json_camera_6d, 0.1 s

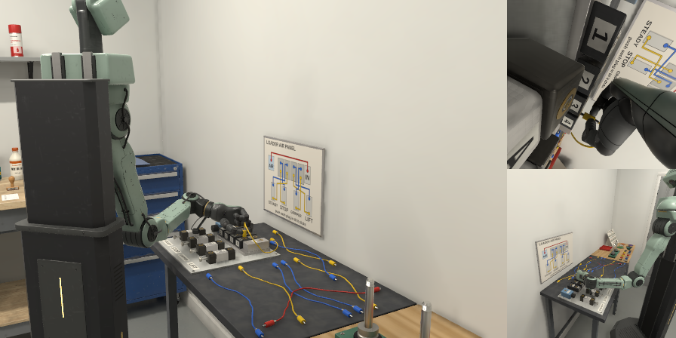R -29 237 1833, 54 40 -74, 82 -7 57, 0, tips 24 42 128, 24 68 131, 8 54 76, -13 52 67. Base. Camera 651, 0 -98 -19
{"arm": {"position": [-0.029, 0.237, 1.833], "rotation": [-0.177, 0.913, 0.368, 0.820, -0.069, 0.568], "gripper": 0.000, "thumb": [0.024, 0.042, 0.128], "index": [0.024, 0.068, 0.131], "middle": [0.008, 0.054, 0.076], "ring": [-0.013, 0.052, 0.067]}, "base": [0.000, 0.000, 0.000]}

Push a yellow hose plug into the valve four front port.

{"arm": {"position": [-0.029, 0.240, 1.832], "rotation": [-0.180, 0.912, 0.368, 0.820, -0.067, 0.569], "gripper": 0.001, "thumb": [0.026, 0.057, 0.121], "index": [0.027, 0.054, 0.123], "middle": [0.008, 0.054, 0.076], "ring": [-0.013, 0.052, 0.067]}, "base": [0.000, 0.000, 0.000]}
